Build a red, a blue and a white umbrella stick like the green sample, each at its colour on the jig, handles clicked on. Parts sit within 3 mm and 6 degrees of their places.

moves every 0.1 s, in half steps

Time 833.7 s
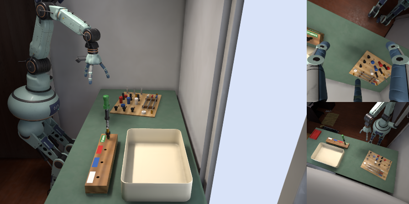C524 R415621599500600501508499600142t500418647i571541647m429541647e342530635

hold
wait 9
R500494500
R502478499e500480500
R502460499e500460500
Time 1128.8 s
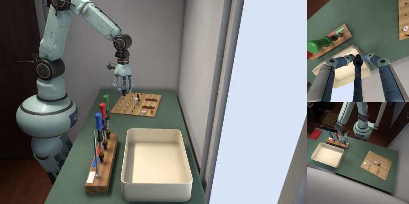C524 R466618542500600501585500553020t500483646i515509647m483510647e394511562

R512476392
R510480390
R505482390
R502486392
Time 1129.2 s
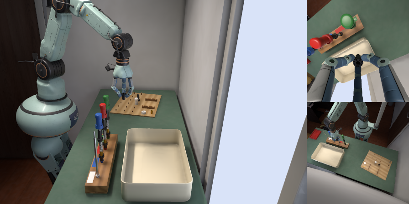C524 R468613518500600501585500553020t500483646i515509647m483510647e398514554

R497488391
R492490389498500501500
R486494391
R481498393
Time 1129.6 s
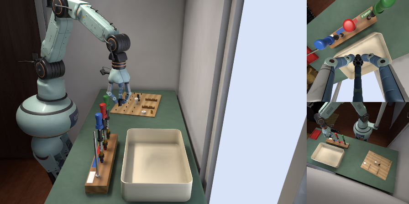C524 R466611494500600501585500553020t500483646i515509647m483510647e402518543

R475502396
R471506395
R465510398i493498497m508495496
R460512402
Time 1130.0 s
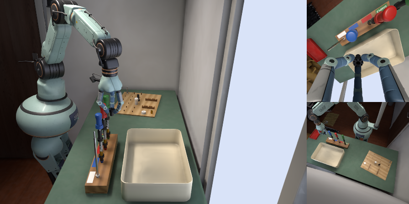C524 R461612474500600501585500553020t500483646i515509647m483510647e403524531

R463512407
R468510420
R473508440
R481506458
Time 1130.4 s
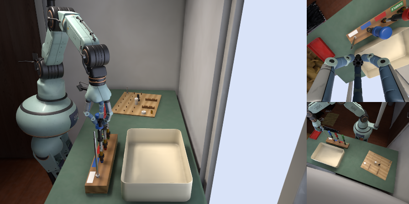C524 R454614454500600501585500553020t500483646i515509647m483509647e403530520

R492502480
hold
hold
hold
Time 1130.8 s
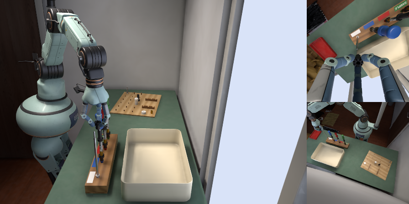C524 R452615450500600500585500553020t500483646i515509647m483509647e403531519

hold
R491506504
R483510505498500501500i494497498m509496496
R479512506497500499500
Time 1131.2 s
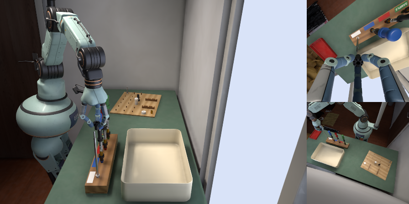C524 R450616451500600499585501553020t500483646i515509647m483510647e402530520

R481512507
R489514504
R496520500
R499526498
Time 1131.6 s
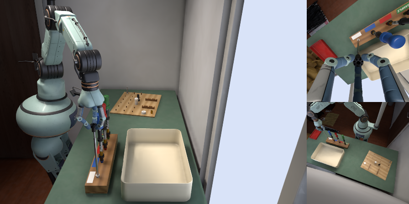C524 R447619452500600499585500553021t500483646i516509647m484510646e401529520

R500532500
R501536502
R501536502
R500538500502500495500
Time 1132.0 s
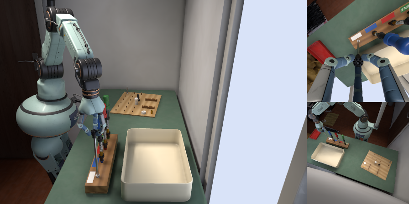C524 R447627452500600499585500553021t500483646i516509647m484510646e402531519

R499540498504500490500
R497534497510500483500
R495532498516500476500
R495534498517500472500
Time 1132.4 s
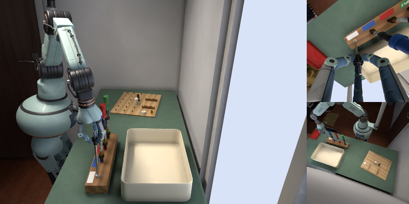C524 R447635452513599507584486552020t500483646i516509647m484510646e400533514

R495534498518500469500i492497497m508495496
R495534498520500468500
R497538497518500469500
R497542497516500474500t500503499i494498497m507495496
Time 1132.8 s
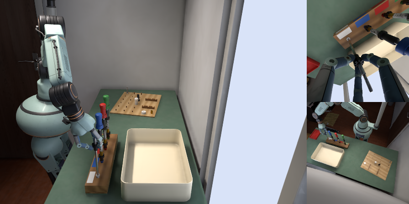C524 R447642451534592520578460549020t500484646i515509647m484510646e396538506

R497548499511500480500t500503499i493498497
R498556501506500489500t500501499i495499498m506497497
R500562500
R500564500
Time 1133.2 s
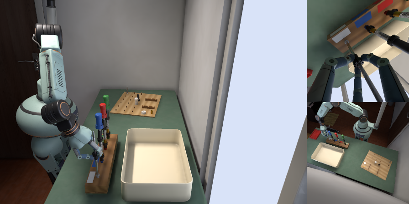C524 R447654451542587525574451546020t500483646i515509647m483509646e396546499

R500564500m507497497
R500564500
R500562500
R500552500
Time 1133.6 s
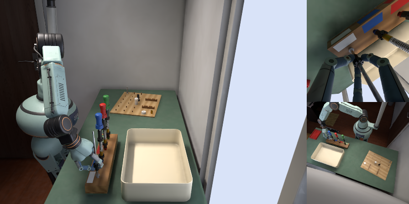C524 R447668451542587525574451546020t500483646i515509647m483509646e398554495

R500540500
R500522500
hold
hold
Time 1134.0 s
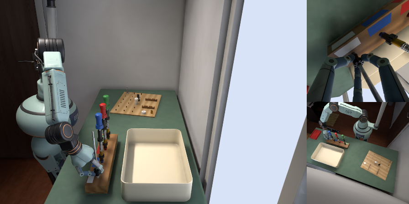C524 R447674451542587525574451546020t500483646i515509647m483509646e398558493

Rt500501500i496499499m505498498
Ri499500499m502499499
Rt500499500i501501500m499501500
Rt500497500i503502500m497502500
Rt500494500i504503500m496502500
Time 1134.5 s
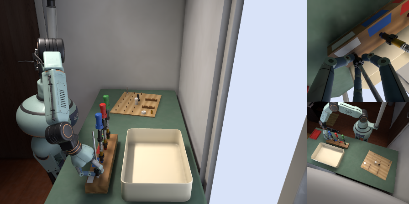C524 R447674451542587525574451546023t500482646i517510647m482510646e398558493

Rt500494500i506503500m495503500
Rt500495501i504502500m498501501
hold
R498498501
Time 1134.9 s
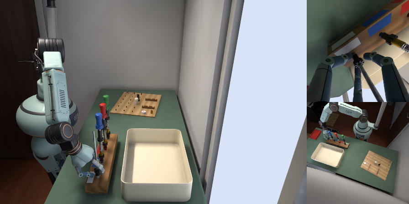C524 R447674451542587525574451546033t500476646i521512647m478512647e398558493

R492486497
R485468491
R474448484
R467432481
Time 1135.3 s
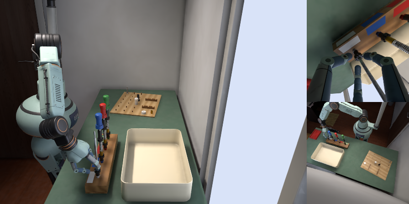C524 R443665449542587524574451546034t500475647i522512647m479512647e396554494

R465416482499500503500
R468404485495500509500
R480396493489498520500
R489394500484496526500
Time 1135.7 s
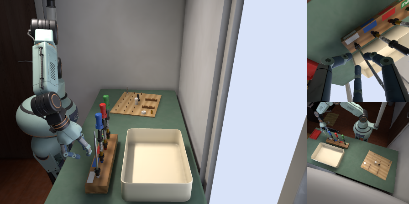C524 R437644446534592519578461549033t500475647i522512647m479512647e391541502

R493394505483496528500
R494394507484496530500
R500396515485496528500
R506398530485496528500
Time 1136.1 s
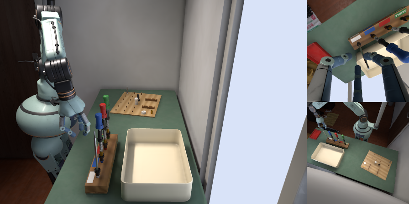C524 R435621449514599508582484555033t500475647i522512647m479512647e392528515

R515414552486496525500
R523428573489496520500
R529454588494496513500
R534474596497496508500
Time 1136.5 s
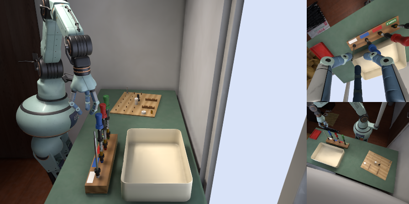C524 R439608463502600501582498558033t500475647i522512647m479512647e392519531

R537488597499496503500
R539494601500496500500
R538498599502496499500
R538498599503496501500
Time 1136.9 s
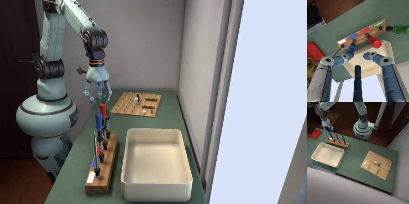C524 R448606487501600499580500560033t500475647i522512647m479512647e391513545

R538498599503496501500
R539498601502496499500
R539500601
R538502599502496499500
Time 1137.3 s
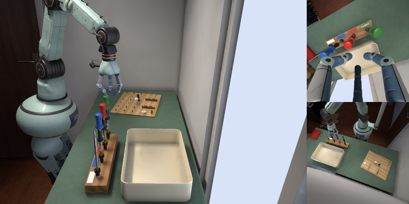C524 R455606507500600499579500562033t500475647i522512647m479512647e389511554

R538506599
R539512601502496499500
R537516597
R539520596502496499500
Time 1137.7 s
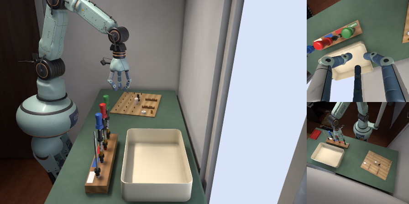C524 R463608529500600499577501564033t500475647i522512647m479512647e390510560

R539528596
R538532595502496499500
R537538593
R537544591504496499500
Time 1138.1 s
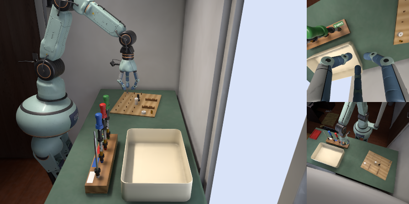C524 R472616552500600499575501566033t500475647i522512647m479512647e395512564

R539550590504496499500
R537552586502496499500
R536556583
R535560581501496497500
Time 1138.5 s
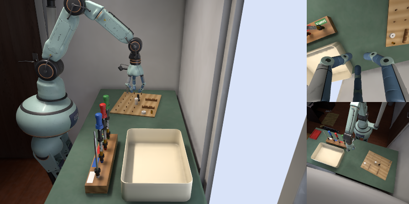C524 R479628572500600500573501568033t500475647i522512647m479512647e406516569

R535562581501496497500
R535564581502496499500
R536564578
R534566579502496499500
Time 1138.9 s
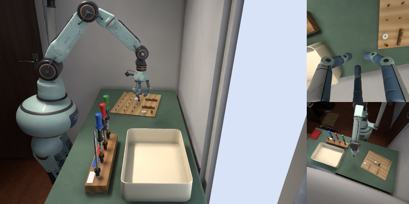C524 R487642589499600500571501570033t500475647i522512647m479512647e418525576

R533566577
R533568577501498497500
R534568575501498497500
R534568575
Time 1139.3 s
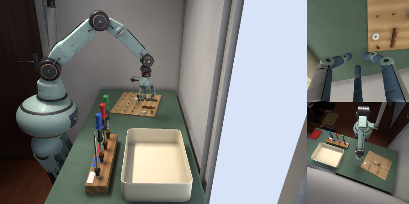C524 R494657607500600499570500571033t500475647i522512647m479512647e429536586

R534568575502498499500
R534568573
R531564567501498497500
R527558560
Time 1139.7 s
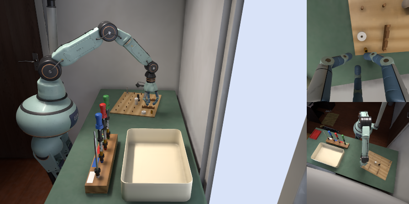C524 R501671622500600500569500572033t500475647i522512647m479512647e438551596

R521544546
R515530531
R507514512
R503504503
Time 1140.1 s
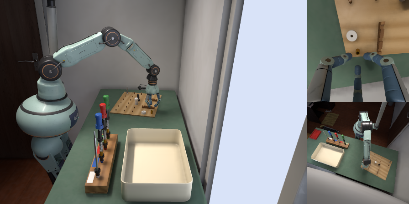C524 R503676628501600500569500572033t500475647i522512647m479512647e441559600

hold
hold
R497514499501500502500t500502500i499499500m501499500
R496528500t500504499i495497498m506497498
R497538499t500503500i497498500m503499500
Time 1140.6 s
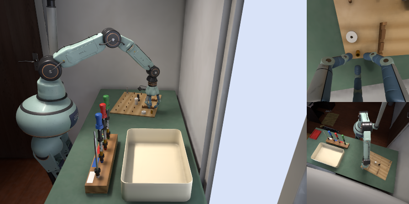C524 R503680628500600500569500572030t500477647i520512647m480511647e442561600

R500542500t500503499i495498498m505498498
R500540500t500499500i501501500m499500500
R500532500t500500501i500500501m499500500
R500516500t500500501
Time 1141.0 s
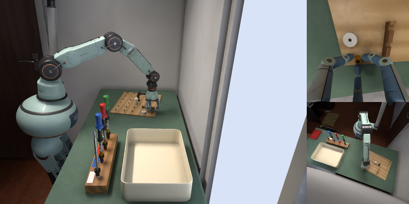C524 R503688628500600500569500572026t500478646i518511646m482510646e444567601

Ri500500501
hold
hold
Rt500506500i495497500m503498501
hold
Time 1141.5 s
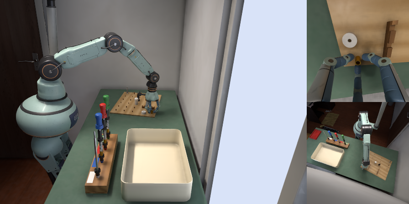C524 R503688628500600500569500572022t500482647i517510647m483510647e444567601

Rt500506499i495497499m504498500
Rt500506500i494497500m505497500
Rt500505500i495497500m505497500
Rt500505500i495497500m505497500
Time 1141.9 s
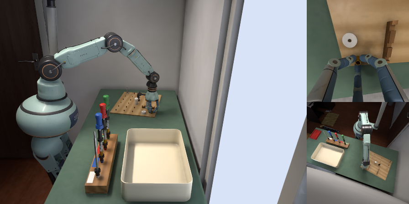C524 R503688628500600500569500572012t500488647i511507648m487508648e444567601

Rt500502499i497498499m503499499
Rt500505497i493496496m507496496
Rt500506497i492496495m508495495
Rt500506497
hold
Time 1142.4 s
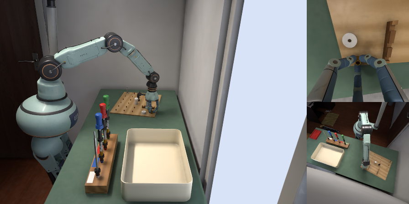C524 R503688628500600500569500572010t500488647i510506647m487507647e444567601

hold
R500484500
R500464500
R500440500
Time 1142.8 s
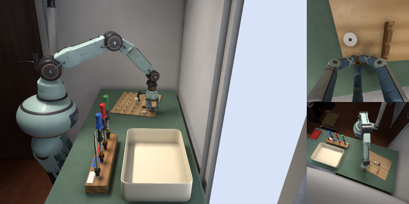C524 R502685628500600500569500572010t500488647i510506647m487507647e443565601

R501422497
R497414482498504501500
R496414463498510501500
R489430435500510500500
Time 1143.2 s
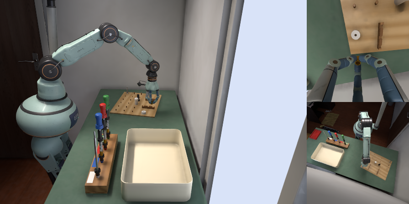C524 R502667624500600500572500570010t500488647i510506647m487507647e438552597

R484450412
R481460404499504503500
R483460403499504503500
R483460403
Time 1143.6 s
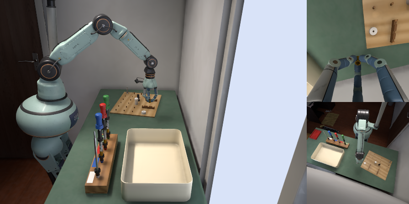C524 R499658606500600500574500567010t500488647i510506647m487507647e433540585

R481460404498502501500
R480460402498504501500
R483462403
R482460402500504500500
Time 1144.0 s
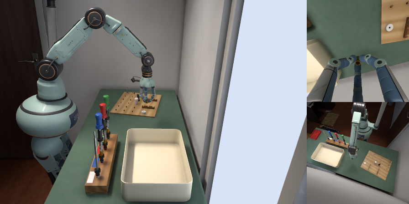C524 R495649585500600500575500566010t500488647i510506647m487507647e426531575

R482460402
R481460404498504501500
R482460406
R481462404499502503500
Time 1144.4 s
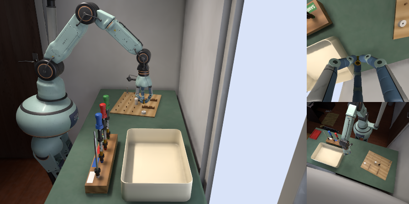C524 R490639560500600500577499564010t500488647i510506647m487507647e420525565

R481464404498504501500
R479464401498504501500
R479464401498504501500
R478470403498504501500
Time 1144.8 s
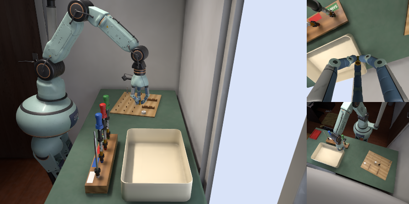C524 R487632541500600500578500562010t500488647i510506647m487507647e414522557

R477470401498504501500
R477472399498504501500
R475474400500504500500
R474476398500504500500i494497496
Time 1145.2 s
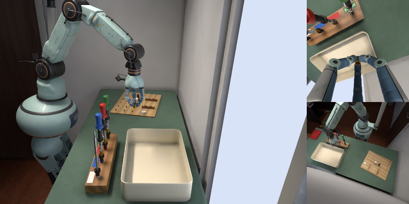C524 R481624516501600500580499559010t500488647i510506647m487507647e411522549

R474480403499504503500
R472482399498504501500
R470482400498504501500
R464484400498504501500
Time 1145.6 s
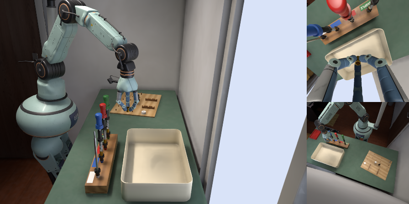C524 R475620494500600500582500557010t500488647i511506646m487507647e409524540

R461486404498504501500
R457488403498504501500
R453490405500504500500
R450494408
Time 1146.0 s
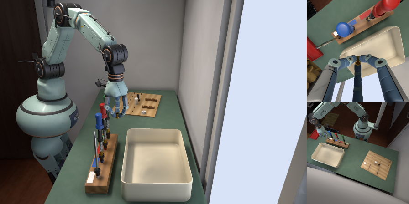C524 R465617473500600501584500554010t500488647i511506646m487507647e407527530

R448496413498502501500i494498497m508495495
R449498421498502501500
R451498431498502501500
R462500448
